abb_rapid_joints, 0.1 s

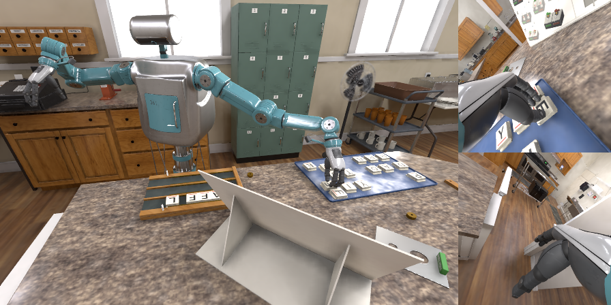R joints 68 73 -30 125 76 -97 42, 421 -343 314, 0 0 -100, 100 0 0, 96, tips 15 -12 123, 21 106 124, 4 106 125. L joints 0 58 71 38 49 -70 -54, 194 823 34, 0 0 -100, -88 -48 0, 20, tips 15 -30 125, 21 -64 125, 4 -64 126. Torso joints 367. Base. Camera 979 694 542, -82 -32 -48, -36 93 -1
T_ROB_R: MoveAbsJ [68.5,72.7,-30.1,125.1,76.0,-96.8,42.5], vmax, fine, tool0;
T_ROB_R: g_MoveTo 96.0;
T_ROB_R: Set_thumb [15.0,-12.0,123.1];
T_ROB_R: Set_index [21.2,105.6,124.3];
T_ROB_R: Set_middle [4.1,106.3,125.3];
T_ROB_L: MoveAbsJ [0.3,58.0,71.3,37.7,49.5,-69.8,-54.0], vmax, fine, tool0;
T_ROB_L: g_MoveTo 19.5;
T_ROB_L: Set_thumb [15.2,-29.9,124.5];
T_ROB_L: Set_index [21.3,-64.4,125.4];
T_ROB_L: Set_middle [3.9,-64.5,125.7];
Set_torso [367.2];
Set_base [0.0,0.0,0.0];

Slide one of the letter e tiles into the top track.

T_ROB_R: MoveAbsJ [68.6,72.6,-30.1,125.1,75.9,-96.9,42.5], vmax, fine, tool0;
T_ROB_L: MoveAbsJ [0.6,58.2,71.0,37.0,49.4,-69.6,-54.2], vmax, fine, tool0;
T_ROB_L: g_MoveTo 20.0;
T_ROB_L: Set_thumb [15.2,-29.4,124.7];
T_ROB_L: Set_index [21.2,-64.7,125.4];
T_ROB_L: Set_middle [3.9,-64.3,124.6];
